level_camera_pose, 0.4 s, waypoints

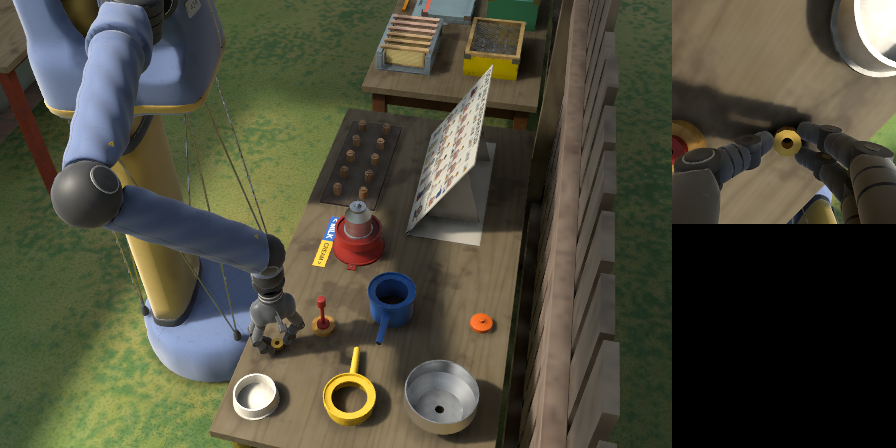R -206 1494 1086, 0 100 0, -95 0 -33, 24, tips 0 -23 177, 15 24 178, -15 24 178. Base. Camera 1507, -3 71 71, 100 4 0
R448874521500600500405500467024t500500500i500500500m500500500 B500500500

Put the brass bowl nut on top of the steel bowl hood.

R448874521499600500405499467005t500516494i500488496m500488496
